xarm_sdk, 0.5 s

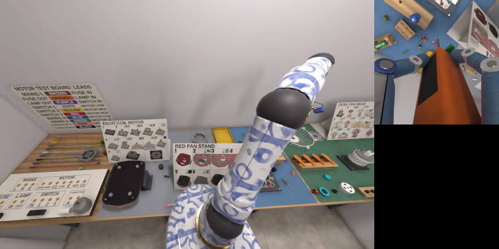R 325 -406 1204, -2 3 -100, 14 99 3, 37, tips 0 -21 145, 27 14 145, -26 11 145. Base. Head -15 45. Camera 18 130 1612, 68 -18 -71, -26 -97 0
arm.set_servo_cartesian([324.6, -405.6, 1203.5, 178.3, -1.5, 172.1])
arm.set_gripper_position(220)
arm.move_thumb(0.0, -20.7, 144.7)
arm.move_index(26.7, 14.4, 145.3)
arm.move_middle(-25.8, 11.1, 145.1)
base.move(0.0, 0.0, 0.0)
head.move(-15.1, 45.1)

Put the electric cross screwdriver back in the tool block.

arm.set_servo_cartesian([306.4, -521.8, 1150.3, 178.8, -1.3, 175.2])
arm.set_gripper_position(132)
arm.move_thumb(0.0, -5.8, 137.5)
arm.move_index(2.7, 2.0, 135.2)
arm.move_middle(-3.7, 2.3, 135.3)
base.move(0.1, 0.2, 0.0)
head.move(-14.9, 45.0)
